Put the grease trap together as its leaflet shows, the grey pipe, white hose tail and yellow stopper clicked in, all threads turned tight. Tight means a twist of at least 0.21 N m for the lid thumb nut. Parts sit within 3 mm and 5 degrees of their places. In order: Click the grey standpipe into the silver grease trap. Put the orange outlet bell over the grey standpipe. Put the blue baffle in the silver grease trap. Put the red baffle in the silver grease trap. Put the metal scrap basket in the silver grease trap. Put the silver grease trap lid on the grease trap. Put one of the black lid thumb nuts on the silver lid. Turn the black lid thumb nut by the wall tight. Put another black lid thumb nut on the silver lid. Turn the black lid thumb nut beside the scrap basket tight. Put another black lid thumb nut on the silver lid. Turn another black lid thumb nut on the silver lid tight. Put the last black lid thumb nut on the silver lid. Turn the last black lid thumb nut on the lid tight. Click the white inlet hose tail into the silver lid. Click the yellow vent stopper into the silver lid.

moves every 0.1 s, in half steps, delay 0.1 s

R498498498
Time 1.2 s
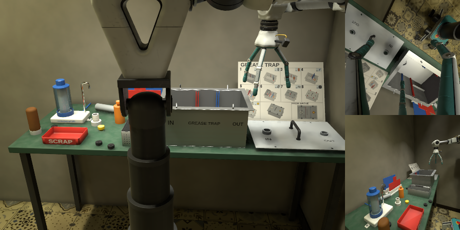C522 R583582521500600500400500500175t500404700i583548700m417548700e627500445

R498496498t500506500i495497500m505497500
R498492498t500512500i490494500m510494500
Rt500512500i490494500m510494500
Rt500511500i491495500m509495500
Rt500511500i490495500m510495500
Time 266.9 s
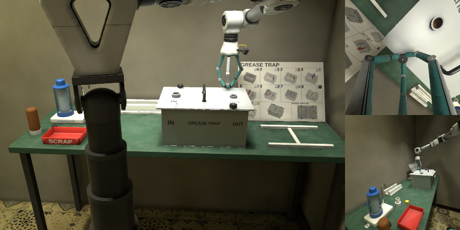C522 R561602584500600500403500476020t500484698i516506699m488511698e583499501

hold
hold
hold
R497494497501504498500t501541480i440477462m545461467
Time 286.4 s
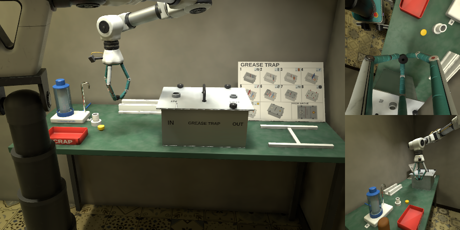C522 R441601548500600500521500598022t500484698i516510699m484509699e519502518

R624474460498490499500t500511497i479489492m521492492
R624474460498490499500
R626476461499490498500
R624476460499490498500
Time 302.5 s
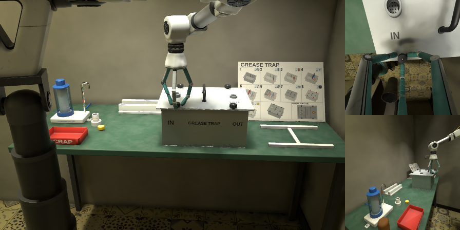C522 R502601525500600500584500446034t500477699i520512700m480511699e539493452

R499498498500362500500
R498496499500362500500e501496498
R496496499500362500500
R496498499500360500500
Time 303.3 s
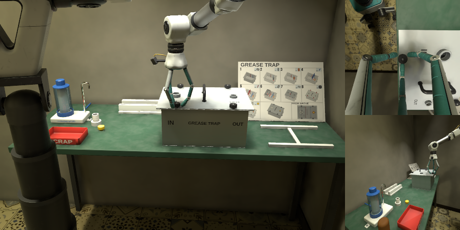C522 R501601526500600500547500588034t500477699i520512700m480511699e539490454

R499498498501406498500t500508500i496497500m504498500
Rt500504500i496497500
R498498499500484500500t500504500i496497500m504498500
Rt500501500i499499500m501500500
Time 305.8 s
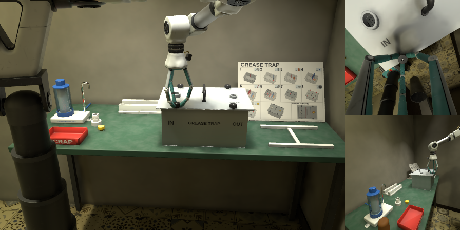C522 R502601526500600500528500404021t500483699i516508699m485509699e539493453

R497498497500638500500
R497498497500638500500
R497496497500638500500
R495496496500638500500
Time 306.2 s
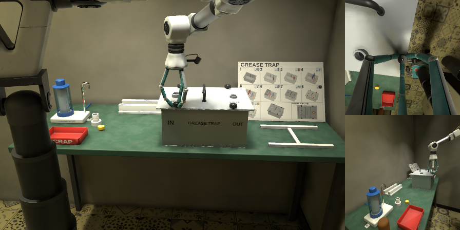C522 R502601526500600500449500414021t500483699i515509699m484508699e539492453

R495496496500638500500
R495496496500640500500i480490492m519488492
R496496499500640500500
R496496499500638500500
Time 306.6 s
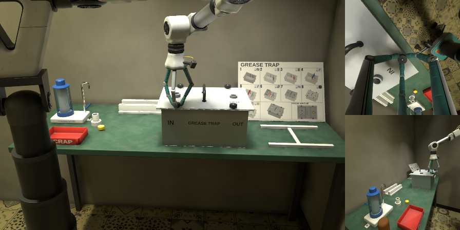C522 R502601525500600500402500480021t500483699i514509699m484508699e539492453

R496496499500638500500
R496496499500638500500
R496496499500632500500t500512496i485492494m515492494
R496496499502594501500t500504499i495497499m505497499
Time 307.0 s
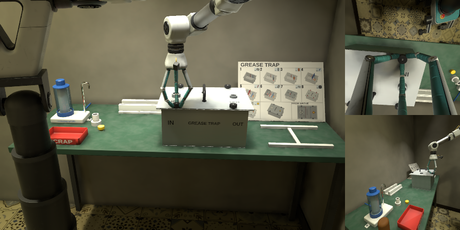C522 R502601525500600500418500558021t500483699i514509699m484508699e539491454

R496496499502550501500t500499500i501500500m499500500
Rt500499500i501501500e498558470
R499498498500496500500t500499500i501502500m498500500
R498498499498456499500t500498500i501502500m498501500
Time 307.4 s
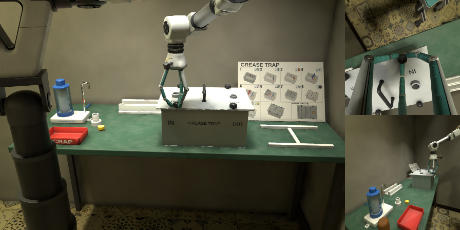C522 R501601525500600501440499580026t500481699i516509699m482509699e539491453

R498498499498412499500i502502500m498501500
R498498499500378500500t500498500i502501500
R499498498500366500500t500498500i502501500m499501500
R499498498500362500500i502500500m500501500
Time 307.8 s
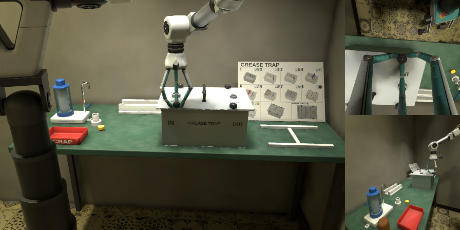C522 R501601526500600500409500541031t500479699i518511699m480510699e539490455

R499498498501362498500t500499500m500501500
R498498499500362500500t500499500i501500500m500501500
R498498499500362500500
R498498499500362500500e502542478
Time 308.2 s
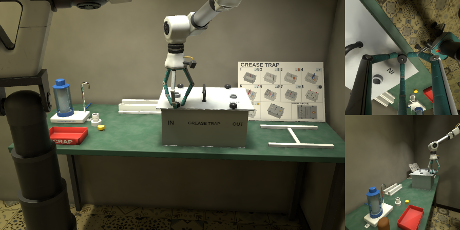C522 R502601525500600500408500461033t500477699i520511699m480511700e539487456

R496498499500362500500
R496498499502360501500
R497498497500356500500
R499498498501360498500
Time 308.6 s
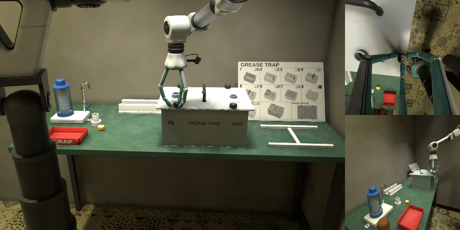C522 R502601525500600500465500406033t500477699i520512699m480511700e539491454

R496498499501360498500
R498498499500362500500
R498498499500362500500
R498496499500362500500
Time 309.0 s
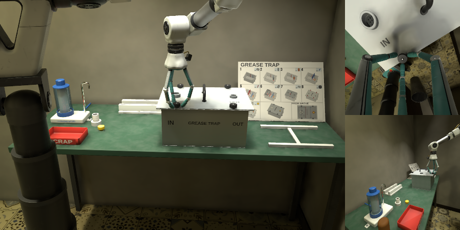C522 R502601525500600500546500411033t500477699i520512699m480511700e539488455

R496498499500362500500
R496496499500362500500e502538480
R498498499500362500500e501548473
R498498499500360500500
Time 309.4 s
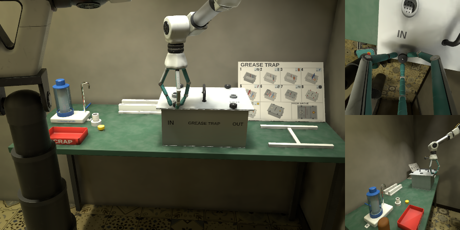C522 R502601526500600500598500481033t500477699i520512699m480511700e539490454

R499498498500358500500e500512494
R497498497500362500500
R496498499500370500500t500502500i498499500m502499500e501496498
R497498497500406500500t500507500i496498500m504498500
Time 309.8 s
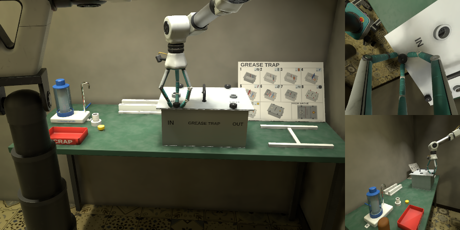C522 R502601526500600500586500552033t500477699i520512699m480511700e539491453

R498498499500450500500t500505500i496498500m504498500
Rt500504500i496498500m504498500
Rt500500501i500499500m501500500
Rt500506498i493495497m508496497
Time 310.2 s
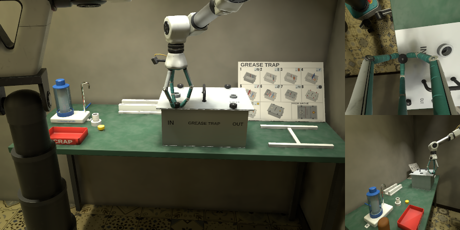C522 R502601525500600500565500576026t500481700i517510700m483510700e539491453

Rt500513495i485491494m516491494
Rt500517494i479488492m521488492
R498496499500508500500
R498496499500544500500m520490492
R498496499500588500500
R498498499500620500500m519489492e501510496
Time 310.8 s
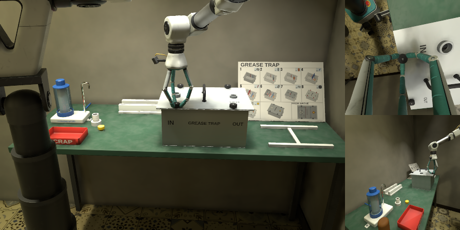C522 R502601525500600500575500566022t500483699i516509699m485509699e539491454

R498498499500632500500
R498496499500634500500
R498496499500636500500m517487493e502508494
R498496499500636500500
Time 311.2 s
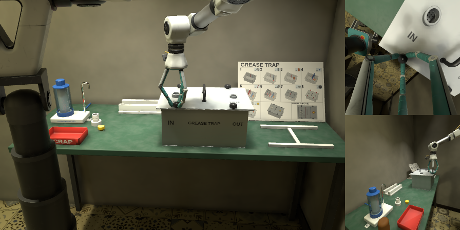C522 R502601525500600500600500495022t500483699i516508699m486509699e539492453

R498498499500636500500i479491493e501512490
R499498498500636500500
R499498498500636500500
R499496498500636500500
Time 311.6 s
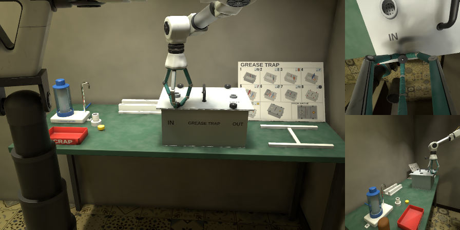C522 R502601526500600500565501424022t500483699i516509699m485509699e539493452

R499496498500634500500
R497498497500634500500
R497498497500636500500
R497498497500636500500
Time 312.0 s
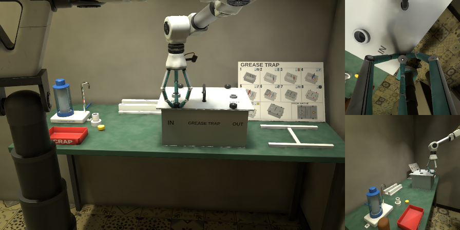C522 R502602526500600501491501400022t500483699i516509699m485509699e539493452

R497496497500628500500
R497496497500590500500
R497496497500548500500
Ri479492492m517486492
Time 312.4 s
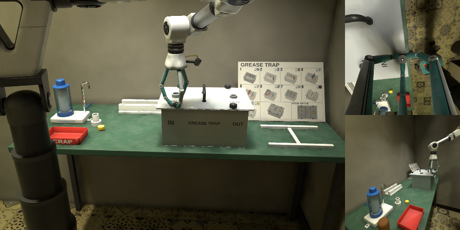C522 R502602526500600501431501428022t500483699i516508699m486509699e539493453

hold
Ri478494492m516485492
Rt500512496i483495495m512488495
Rt500504499i494498499m504496499
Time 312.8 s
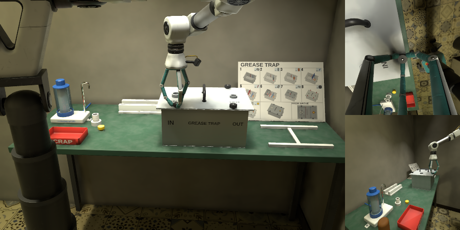C522 R502602526500600501428501431022t500483699i516508699m486509699e539492453

R499496498500500500500t500499500i501500500m500501500
Rt500499500i501501500m499501500
R499498498500502500500t500499500i501501500m499501500
Rt500498500i502502500m498501500
R496498499500500500500t500499500i497500500m499499500
Ri495499500
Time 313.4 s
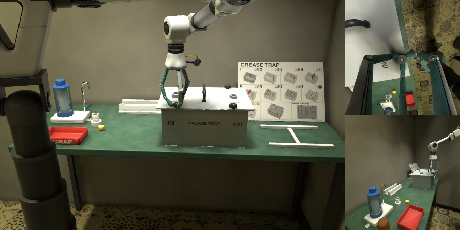C522 R502601525500600501428500431027t500480699i518508699m483511699e539492453

Rt500499500i495499500
Rt500500501i499500500m501499500
R498498499t500513496i483491493m517490494
Rt500527490i467482484m532481485
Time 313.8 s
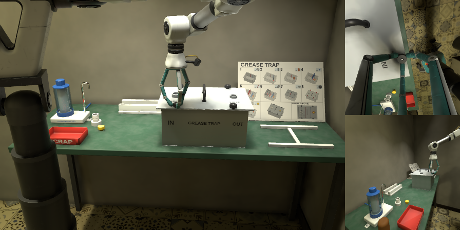C522 R502601525500600500428500431026t500479700i516508700m483510699e539492453

Rt500531486i460478478m538478479
Rt500529488
Ri462477479m538478480
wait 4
R497494497
hold
hold
R497496497500504500500
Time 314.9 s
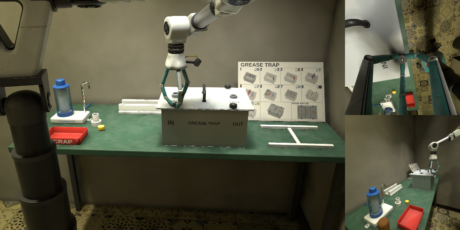C522 R502602525500600500428500431020t500483698i514508699m485509698e539492453

R497496497500508500500
R497496497500512500500
R497494497500512500500t500530488i459476477m541477478
R497494497500512500500t500534485i454474472m545474473
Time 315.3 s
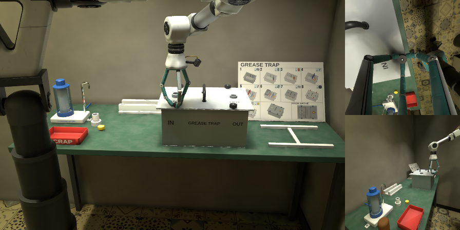C522 R502602525500600500424500435020t500483698i514507699m486509698e539492453

R497496497500512500500t500538482i449472467m549471468
R497496497500514500500t500540481i447471465m550470466
R497494497501514498500i446472465m550469467
R497494497501514498500
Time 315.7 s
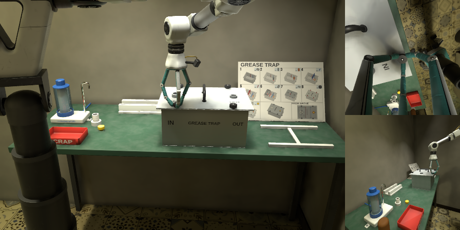C522 R502602526500600500420500440020t500483698i515506699m488510698e539492453

R497494495500512500500
R499494496500512500500i445474464m548467467
R499494496500512500500
R499494496500514500500
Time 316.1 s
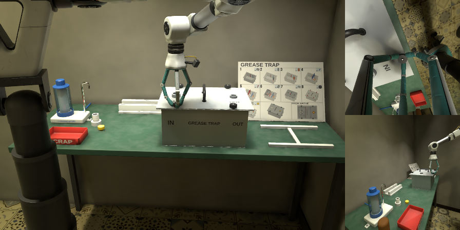C522 R502602526500600500416500446020t500483698i516506699m488511698e539492453

R497494495500514500500i443475464m546466467
R497494495500514500500
R497494495500514500500i443476465m546465467
R497494495500514500500
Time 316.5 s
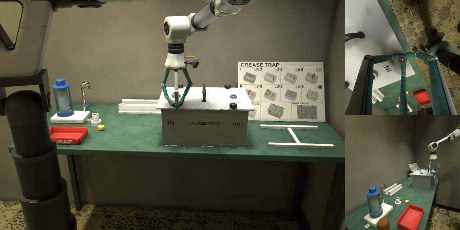C522 R502602526500600500412500453020t500483698i516506699m488511698e539492453

R497494495500512500500
Ri442477464m546464467
R497494495501506498500
Re502508494
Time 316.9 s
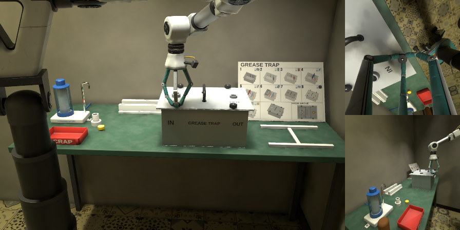C522 R502602526500600500409500458020t500483698i515506699m488510698e539492453

hold
hold
Rt501539482i442478464m545463467
hold
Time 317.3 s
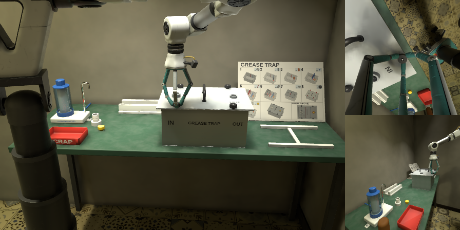C522 R502602526500600500409500459020t500483698i515506699m488510698e539493453

R499494496500504500500
R499494498500508500500
R499494498500512500500
R499494498500514500500
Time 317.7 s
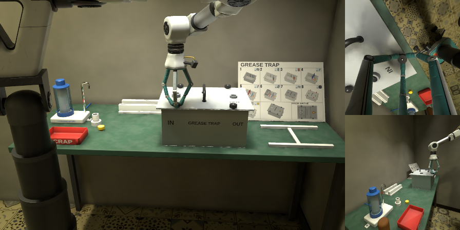C522 R502602526500600500408500461020t500483698i515507699m487509698e539493453

R499494498500514500500
R497494495500512500500
R497494495500512500500
R497494495500512500500t501539482i442478464m546463466
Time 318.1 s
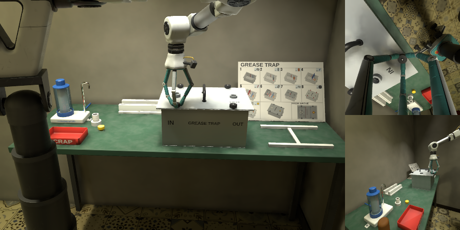C522 R502602526500600500406500467020t500483698i515507699m487509698e539493453

R497494497500514500500
R497494497500514500500
R497494497500514500500
R497494495501514498500
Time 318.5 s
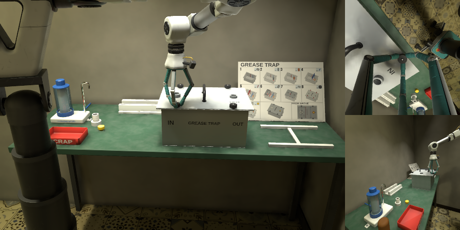C522 R502602526500600500404500474020t500483698i515507699m487509698e539493453

R497494495501514498500
R497494495500514500500t501539482i441479463m546462466
R499494496500514500500
R499494496500512500500
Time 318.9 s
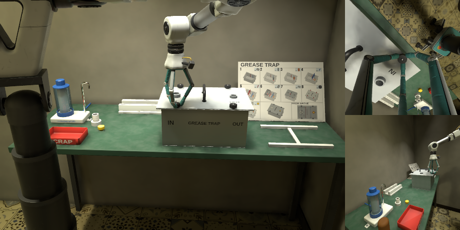C522 R502602526500600500402500481020t500483698i515507699m487509698e539493453

hold
hold
hold
R497494497500508500500
R497494497500512500500
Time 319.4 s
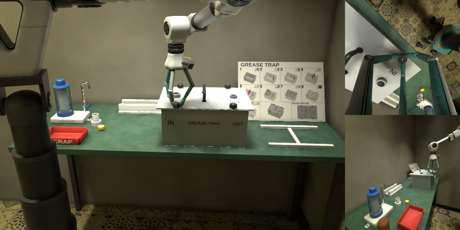C522 R502602526500600500401500484020t500483698i515507699m487510698e539493453

R497494495500516500500t501539482i441480463m545461466
R497494495500514500500
Rt501539482i440481463
R497494495501506498500t501539482
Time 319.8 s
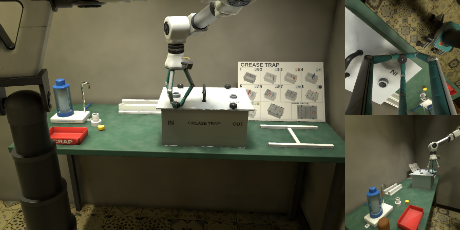C522 R502602526500600500400500491020t500483698i515507699m487509698e539493453

Rt501538482
Rt501538483m545460466
Rt501538483
Rt501530488i456480476m536469477
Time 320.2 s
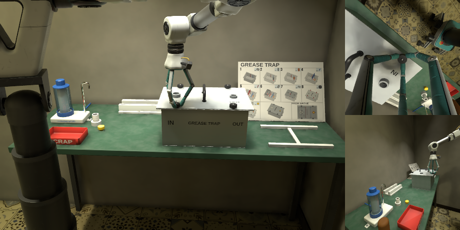C522 R502602526500600500400500492020t500483698i514507699m487509698e539493453

R499494498500504500500t500510496i483495494m513488494
Rt500499500i500501500m499500500
R499496496t500499500i500502500m499501500
Rt500499500i500502500m498500500
Rt500499500i501502500m499500500
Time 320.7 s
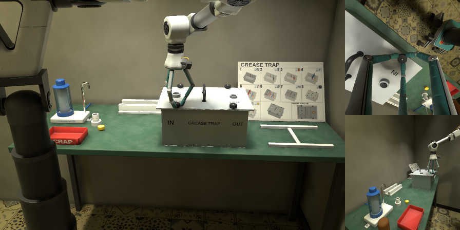C522 R502601525500600500400500493025t500481698i517507699m485512699e539493453

Rt500496500i505503500m495501500
Rt500493501i505504500m494501500
Rt500495501i504503500
Rt500499501
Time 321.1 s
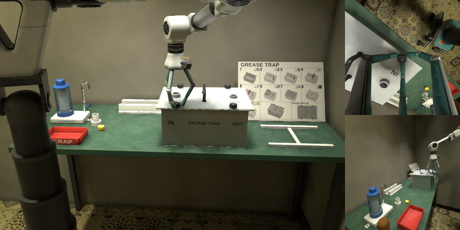C522 R502601525500600500400500494036t500475699i521512699m479513699e539493453

hold
Rt500500501
R498498499t500499500
hold
Rm500500501
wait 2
R498478499e498506485
R496458501t500497500i503502500m497501499
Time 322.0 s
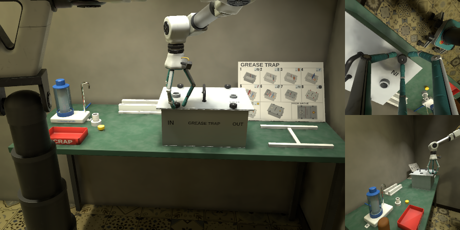C522 R502601525500600500400500494039t500474699i522512699m478513700e539493452

R481440509t500496500i504503500m496502499
R459436521m496502500
R426452541
R400474559
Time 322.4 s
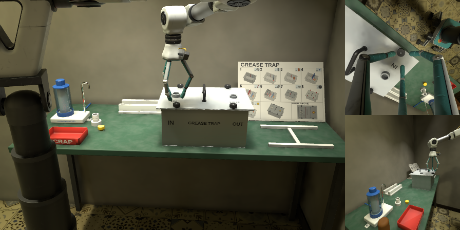C522 R498592528500600500400500494047t500470699i526515699m474515699e539493452

R383490568
R377496573
R376498571
R376498571
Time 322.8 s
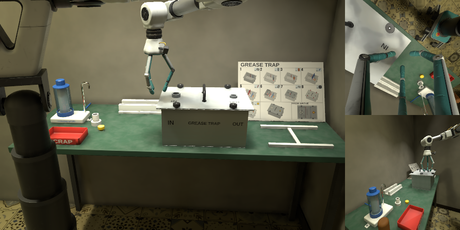C522 R479590540501600500400501494048t500470699i526515699m474515700e538494474

R378498569
R378498569
R378498569e434500631
R378496569
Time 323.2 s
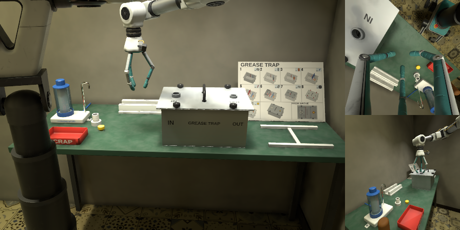C522 R458590553501600499400501494048t500470699i526515699m474515700e530496501

R378496569
R378496569
R378498569
R378500569
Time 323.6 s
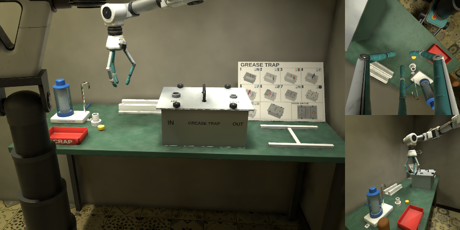C522 R438590565501600499400501494048t500470699i526515699m474515700e515496523

R379510567
R384524565
R391546560e399522563
R403566556
